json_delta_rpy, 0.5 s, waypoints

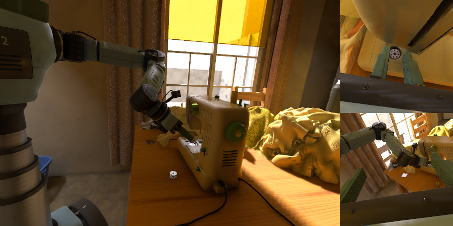R 433 -41 364, -16 98 -7, 98 15 -12, 110. L 488 378 77, 51 57 -65, 75 -66 0, 23. Camera 735 -111 295, -54 80 -24, 82 57 5

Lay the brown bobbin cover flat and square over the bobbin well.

{"right": {"position": {"x": 0.3, "y": 0.2, "z": -0.2}}, "left": {"position": {"x": -94.5, "y": -25.8, "z": -4.3}, "rotation": {"roll": -1.7, "pitch": 1.5, "yaw": 8.2}, "grip": 0.52}}
